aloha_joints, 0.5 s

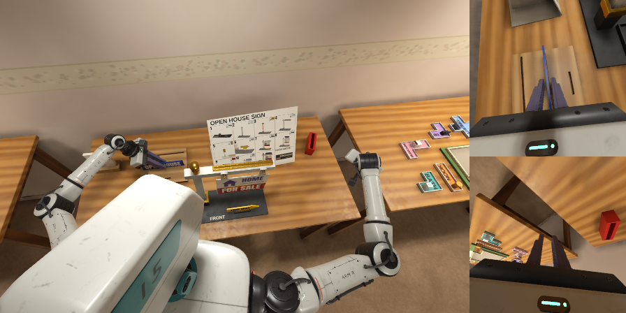R joints 66 69 -60 71 -123 67 42, 588 -639 157, 45 -36 -81, 62 79 0, 21. L joints 52 54 -54 81 -86 74 -58, 532 268 50, 12 -49 -86, -97 -26 1, 19. Torso joints 285. Base. Camera 67 -122 1008, 50 4 -87, 11 -99 2
[0.915, 0.939, -0.949, 1.419, -1.501, 1.284, -1.011, 0.15, 1.159, 1.200, -1.047, 1.239, -2.153, 1.171, 0.727, 0.17, 0.285, 0.000, 0.000, 0.000]

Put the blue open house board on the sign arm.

[0.925, 0.944, -0.946, 1.428, -1.498, 1.296, -1.001, 0.00, 1.159, 1.200, -1.047, 1.240, -2.153, 1.171, 0.727, 0.17, 0.285, 0.000, 0.000, 0.000]
